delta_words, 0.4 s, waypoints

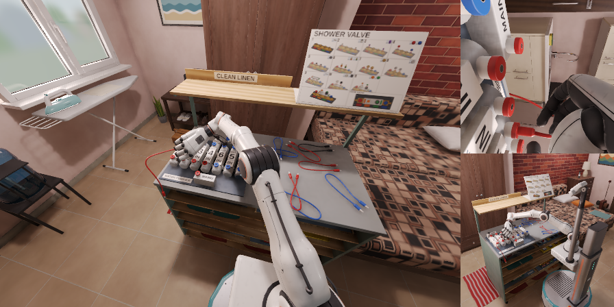R -273 573 600, -80 58 18, -30 -12 -94, 15, tips 25 41 156, 25 92 156, 9 62 103, -14 58 89, -31 56 82. Base. Head 14 43. Camera 1541, 0 69 73, 100 0 0

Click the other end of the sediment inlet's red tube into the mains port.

R right 3 up 2 tipaway 0 open 2t499499499i500501500m500500502r500500504l501500502 B500500500
